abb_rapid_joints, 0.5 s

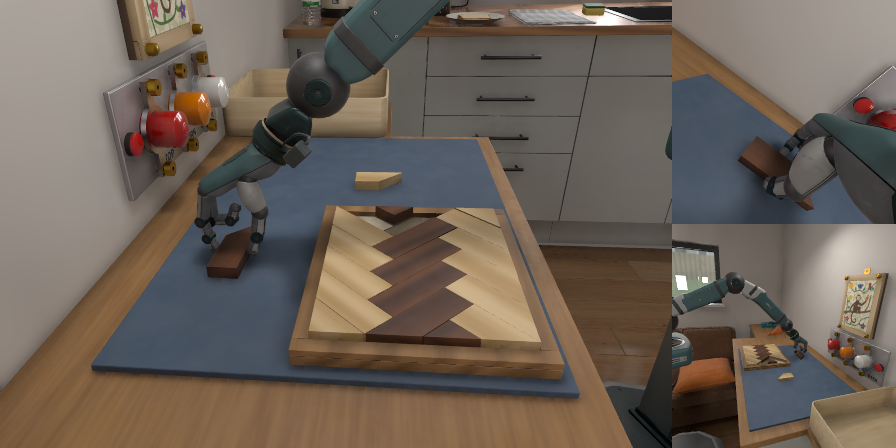R joints 15 55 78 8 11, 747 -167 31, 7 10 -99, 91 -41 2, 22, tips 15 21 124, 15 71 125, 7 44 71. Torso joints 578. Base. Camera 773 446 382, -24 -85 -48, -96 28 -2
MoveAbsJ [15.4,54.6,78.4,8.2,11.3], vmax, fine, tool0;
g_MoveTo 21.7;
Set_thumb [15.2,20.5,124.1];
Set_index [15.1,70.7,125.4];
Set_middle [6.7,43.7,71.3];
Set_torso [577.7];
Set_base [0.0,0.0,0.0];

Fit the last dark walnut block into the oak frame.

MoveAbsJ [16.4,52.9,87.0,-5.2,38.9], vmax, fine, tool0;
g_MoveTo 6.8;
Set_thumb [15.9,27.6,123.0];
Set_index [16.0,62.7,124.4];
Set_middle [6.7,43.8,66.5];
